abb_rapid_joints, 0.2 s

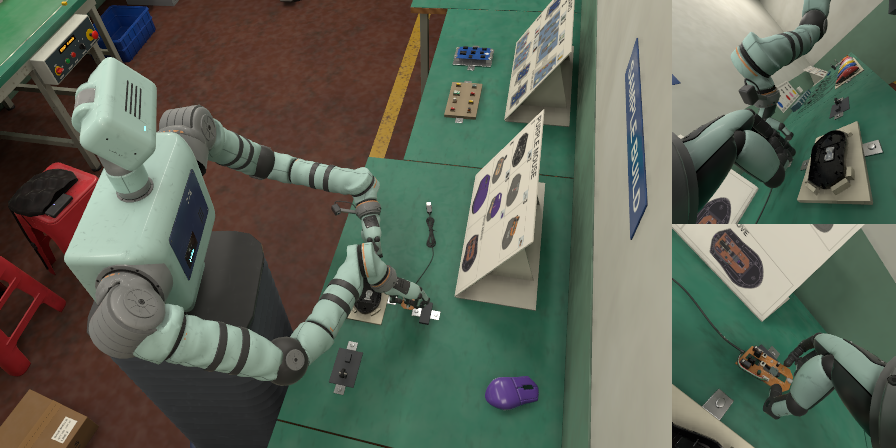R joints 51 7 -60 72 38 -98 111, 504 28 45, 0 0 -100, 98 -21 0, 19, tips 14 17 91, 14 60 92, 5 37 54. L joints 13 32 -17 90 120 -70 -51, 420 137 76, 6 -55 -83, -30 78 -54, 0, tips 18 -38 67, 14 -40 105, 5 -36 62. Torso joints 326. Base. Camera 529 -684 1238, -14 62 -77, 99 7 -13
T_ROB_R: MoveAbsJ [50.8,7.2,-60.4,72.2,38.2,-97.6,110.7], vmax, fine, tool0;
T_ROB_R: g_MoveTo 18.6;
T_ROB_R: Set_thumb [13.7,17.1,90.9];
T_ROB_R: Set_index [13.8,59.6,92.2];
T_ROB_R: Set_middle [5.3,37.1,53.6];
T_ROB_L: MoveAbsJ [13.4,31.9,-17.4,89.6,119.5,-69.7,-51.4], vmax, fine, tool0;
T_ROB_L: g_MoveTo 0.0;
T_ROB_L: Set_thumb [18.1,-37.5,67.5];
T_ROB_L: Set_index [14.4,-40.4,104.7];
T_ROB_L: Set_middle [5.0,-36.3,62.3];
Set_torso [325.6];
Set_base [0.0,0.0,0.0];

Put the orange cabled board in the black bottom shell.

T_ROB_R: MoveAbsJ [46.4,4.4,-60.9,78.6,37.3,-106.8,116.5], vmax, fine, tool0;
T_ROB_R: g_MoveTo 4.0;
T_ROB_R: Set_thumb [13.6,21.5,88.9];
T_ROB_R: Set_index [14.4,53.1,89.5];
T_ROB_R: Set_middle [5.3,37.9,53.1];
T_ROB_L: MoveAbsJ [12.5,31.9,-17.2,90.3,119.1,-69.2,-51.5], vmax, fine, tool0;
T_ROB_L: Set_thumb [18.9,-36.8,67.3];
T_ROB_L: Set_index [13.9,-41.0,105.0];
T_ROB_L: Set_middle [4.9,-35.9,62.7];
